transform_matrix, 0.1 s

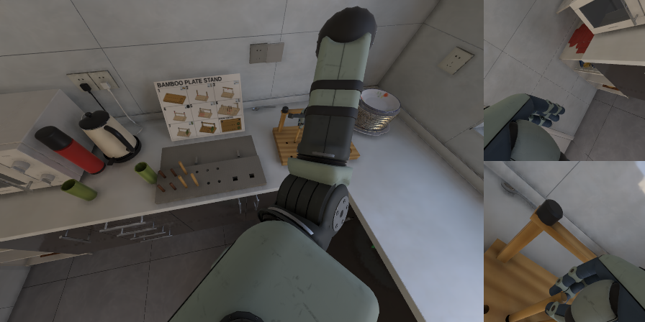R 270 -663 951, -1 0 -100, 47 -88 0, 5, tips 13 31 104, 20 48 106, 5 48 105, -8 35 49. L 411 455 1155, 1 0 -100, -82 -58 -1, 81, tips 13 10 103, 18 -89 104, 3 -89 105, -11 -90 102. Base. Head -48 56. Camera 100 -54 1501, 37 -41 -83, -74 -67 0
right matrix: 0.881 0.473 -0.006 0.270 0.473 -0.881 -0.003 -0.663 -0.007 0.000 -1.000 0.951; gripper: 0.005; thumb: 0.013 0.031 0.104; index: 0.020 0.048 0.106; middle: 0.005 0.048 0.105; ring: -0.008 0.035 0.049
left matrix: 0.578 -0.816 0.005 0.411 -0.816 -0.578 0.003 0.455 0.000 -0.006 -1.000 1.155; gripper: 0.081; thumb: 0.013 0.010 0.103; index: 0.018 -0.089 0.104; middle: 0.003 -0.089 0.105; ring: -0.011 -0.090 0.102
base: 0.000 0.000 0.000
head: -0.837 0.986

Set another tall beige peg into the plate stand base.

right matrix: 0.881 0.473 -0.006 0.271 0.473 -0.881 -0.003 -0.664 -0.007 -0.001 -1.000 0.949; gripper: 0.000; thumb: 0.014 0.036 0.102; index: 0.019 0.045 0.104; middle: 0.005 0.046 0.104; ring: -0.008 0.036 0.048
head: -0.835 0.986
